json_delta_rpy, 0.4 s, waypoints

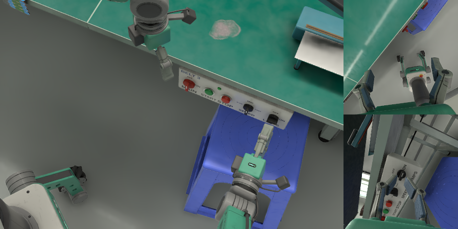R 719 -152 665, 81 59 0, 8 -11 -99, 20. L 539 93 823, 0 0 -100, 0 -100 0, 116. Camera 295 -421 1770, 20 35 -91, 87 -49 0

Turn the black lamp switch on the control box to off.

{"right": {"position": {"x": 19.1, "y": 13.7, "z": -1.1}, "rotation": {"roll": -0.4, "pitch": -0.2, "yaw": 0.0}, "grip": 0.12}, "left": {"position": {"x": 0.0, "y": 0.0, "z": -0.1}}}
